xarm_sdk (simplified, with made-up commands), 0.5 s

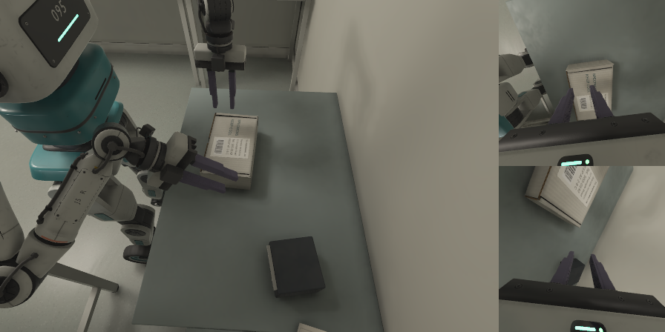R 475 -220 168, 76 5 -64, 61 26 75, 40. L 446 56 157, -1 -18 -98, 100 -7 1, 40. Base. Camera 537 -519 703, -1 54 -84, 100 3 0
right.set_servo_cartesian([475.0, -220.4, 167.8, 130.8, 9.7, 102.2])
right.set_gripper_position(266)
left.set_servo_cartesian([446.2, 56.1, 157.3, 179.6, 10.4, 85.9])
left.set_gripper_position(268)
base.move(0.0, 0.0, 0.0)

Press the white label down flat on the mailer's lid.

right.set_servo_cartesian([475.2, -220.2, 167.9, 130.8, 9.7, 102.1])
left.set_servo_cartesian([461.6, 142.6, 182.1, 179.9, 10.1, 85.9])
base.move(0.1, 0.0, 0.0)
